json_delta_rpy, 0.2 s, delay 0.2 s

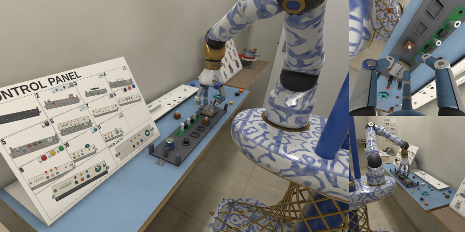R 335 61 77, 0 0 -100, 100 9 0, 41, tips 0 -29 147, 25 14 146, -25 14 147. Base. Camera 72 783 433, 44 -76 -48, -86 -51 3

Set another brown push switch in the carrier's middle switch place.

{"arm": {"position": {"x": 20.9, "y": -53.4, "z": 0.9}, "rotation": {"roll": 0.0, "pitch": 0.3, "yaw": 8.3}}}
